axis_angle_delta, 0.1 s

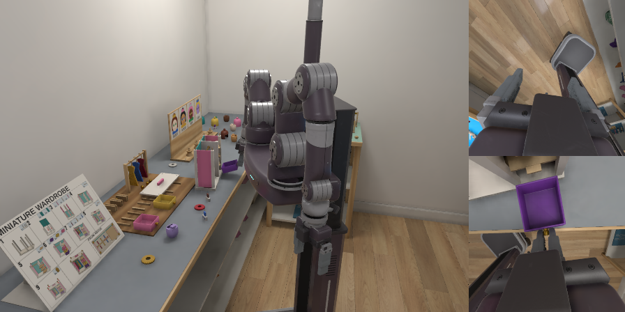R 69 -610 78, 21 -7 -98, -29 -96 0, 11. L 43 374 202, 0 0 -100, 33 -94 0, 94. Base. Camera 388 1180 867, -15 -91 -38, -99 16 -1

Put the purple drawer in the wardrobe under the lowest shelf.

right position: 0.6 -0.2 -0.6; rotation: -0.37 -0.93 0.08 0.4; gripper: 0.0
left position: 0.0 0.0 0.0; rotation: -0.90 0.31 0.32 0.1
base: 0.0 0.0 0.0
